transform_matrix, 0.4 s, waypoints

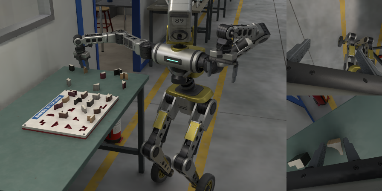R 111 -717 40, -22 -1 -98, -7 100 0, 43. L 302 385 294, 0 0 -100, 0 -100 0, 110. Base. Camera 1714 1011 907, -72 -55 -42, -60 80 -1
right matrix: -0.974 -0.068 -0.217 0.111 -0.067 0.998 -0.012 -0.717 0.217 0.003 -0.976 0.040; gripper: 0.043
left matrix: 1.000 0.001 0.001 0.302 0.001 -1.000 0.000 0.385 0.001 0.000 -1.000 0.294; gripper: 0.110
base: 0.000 0.000 0.000

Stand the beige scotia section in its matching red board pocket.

right matrix: -0.974 -0.069 -0.215 0.112 -0.068 0.998 -0.012 -0.717 0.216 0.003 -0.976 0.034
